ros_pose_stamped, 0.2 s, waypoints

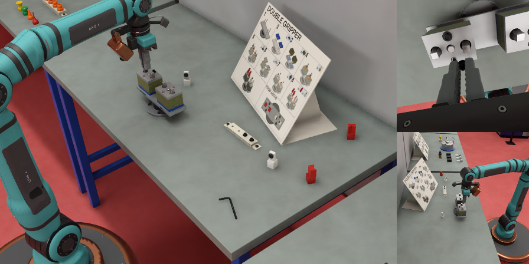R 544 131 157, 1 -1 -100, 0 -100 1, 8. Base. Camera -164 -1333 1119, 41 67 -62, 82 -57 -8
pose: {position: {x: 0.5443, y: 0.1308, z: 0.1567}, orientation: {x: 1.000, y: 0.002, z: 0.003, w: 0.004}}
gripper: {position: 0.0084}
base: {forward: 0.0000, left: 0.0000, turn_left: 0.000}

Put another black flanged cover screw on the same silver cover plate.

pose: {position: {x: 0.5384, y: 0.1482, z: 0.1385}, orientation: {x: 0.998, y: 0.057, z: -0.001, w: -0.001}}
gripper: {position: 0.0000}
base: {forward: 0.0001, left: 0.0002, turn_left: 0.000}
